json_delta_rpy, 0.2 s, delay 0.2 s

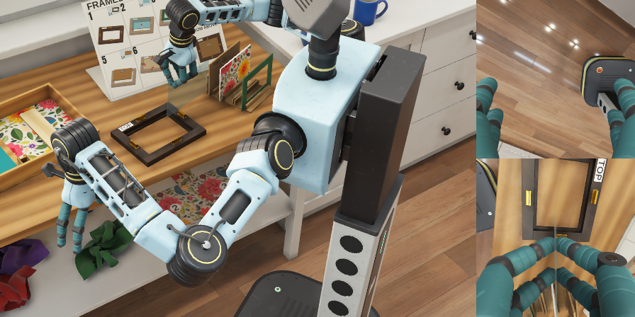R 488 -128 189, 11 -5 -99, 96 -25 12, 0, tips 19 -6 130, 19 6 130, -19 6 130, -19 -6 130. L 351 470 269, 0 0 -100, 0 -100 0, 112, tips 19 66 131, 19 -66 131, -19 -66 131, -19 66 131. Base. Camera -332 1241 1371, 31 -67 -68, -89 -45 3

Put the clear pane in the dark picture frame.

{"right": {"position": {"x": 15.9, "y": 20.4, "z": -15.3}, "rotation": {"roll": -0.6, "pitch": -1.9, "yaw": -1.8}}}
